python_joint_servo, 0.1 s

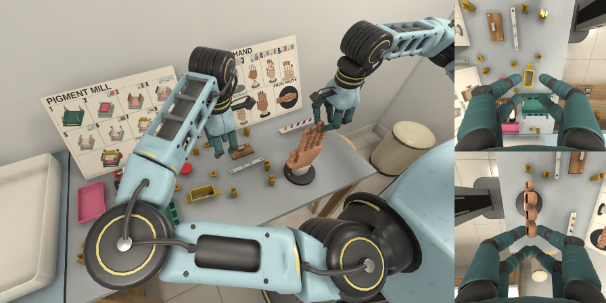R joints 104 24 -80 113 -74 99 -87, 352 -21 237, 3 0 -100, 100 -3 3, 11, tips 18 -11 130, 19 15 131, -19 5 130, -19 -5 130. L joints 118 69 -99 115 -73 101 -134, 405 278 237, 0 -1 -100, -100 3 0, 25, tips 18 21 131, 19 -21 131, -19 -21 131, -19 21 131. Torso joints 667. Base. Camera 60 401 676, 57 -23 -79, -41 -91 -3
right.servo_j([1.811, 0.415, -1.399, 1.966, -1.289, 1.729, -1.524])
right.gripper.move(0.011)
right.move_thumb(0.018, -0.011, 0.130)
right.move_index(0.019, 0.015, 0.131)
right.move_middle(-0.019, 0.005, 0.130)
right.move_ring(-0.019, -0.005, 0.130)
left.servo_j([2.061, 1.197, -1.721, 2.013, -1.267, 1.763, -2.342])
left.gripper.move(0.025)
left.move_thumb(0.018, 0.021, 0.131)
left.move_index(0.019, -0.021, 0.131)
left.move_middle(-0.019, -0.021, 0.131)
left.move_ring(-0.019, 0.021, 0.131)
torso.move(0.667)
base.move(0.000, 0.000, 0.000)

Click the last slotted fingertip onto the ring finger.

right.servo_j([1.793, 0.420, -1.412, 1.977, -1.307, 1.711, -1.523])
right.gripper.move(0.000)
right.move_thumb(0.018, 0.007, 0.121)
right.move_index(0.019, -0.015, 0.114)
right.move_middle(-0.019, -0.022, 0.112)
right.move_ring(-0.019, 0.022, 0.112)
left.move_thumb(0.019, 0.021, 0.131)
left.move_middle(-0.019, -0.021, 0.132)
